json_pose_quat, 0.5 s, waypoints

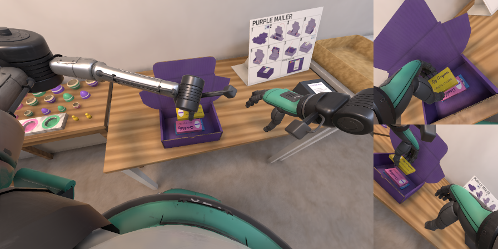R 412 -144 178, 15 9 -99, 79 59 17, 80, tips 15 -1 124, 21 94 126, 4 94 125, -12 95 122, -28 96 107. L 421 85 133, 1 1 -100, -94 -35 -1, 49, tips 15 -13 124, 21 -77 125, 4 -77 125, -13 -77 121, -27 -74 109. Base. Head 13 52. Camera 111 17 537, 52 13 -84, 22 -98 -2
{"right": {"position": [0.412, -0.144, 0.178], "rotation": [0.045, 0.448, 0.890, 0.073], "gripper": 0.080, "thumb": [0.015, -0.001, 0.124], "index": [0.021, 0.094, 0.126], "middle": [0.004, 0.094, 0.125], "ring": [-0.012, 0.095, 0.122], "little": [-0.028, 0.096, 0.107]}, "left": {"position": [0.421, 0.085, 0.133], "rotation": [0.007, -0.823, 0.568, -0.002], "gripper": 0.049, "thumb": [0.015, -0.013, 0.124], "index": [0.021, -0.077, 0.125], "middle": [0.004, -0.077, 0.125], "ring": [-0.013, -0.077, 0.121], "little": [-0.027, -0.074, 0.109]}, "base": [0.000, 0.000, 0.000], "head": [0.222, 0.916]}

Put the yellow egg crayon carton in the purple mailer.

{"right": {"thumb": [0.015, -0.001, 0.125], "little": [-0.027, 0.096, 0.107]}, "left": {"position": [0.423, 0.086, 0.112], "rotation": [0.008, -0.824, 0.567, -0.004], "gripper": 0.034, "thumb": [0.015, -0.030, 0.122], "index": [0.021, -0.068, 0.124], "middle": [0.004, -0.072, 0.124], "ring": [-0.013, -0.075, 0.122]}}
